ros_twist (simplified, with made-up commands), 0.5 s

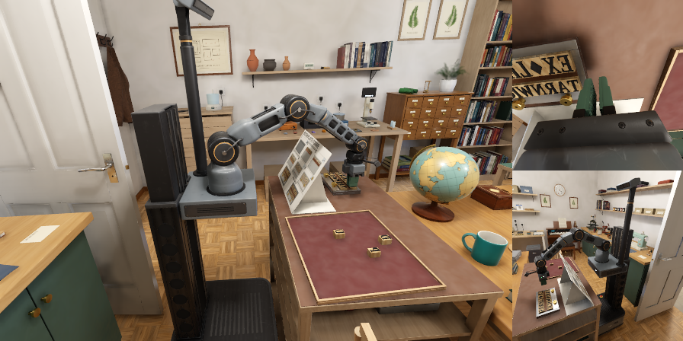R 630 102 75, 1 0 -100, 7 -100 0, 9. Base. Camera 153 -907 574, 3 93 -38, 100 -5 -3

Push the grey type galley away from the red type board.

twist: {linear: {x: 0.060, y: -0.074, z: 0.192}, angular: {x: -0.01, y: 0.01, z: 0.84}}
gripper: {position: 0.072}
cmd_vel: {linear: {x: 0.000, y: 0.000}, angular: {z: 0.000}}
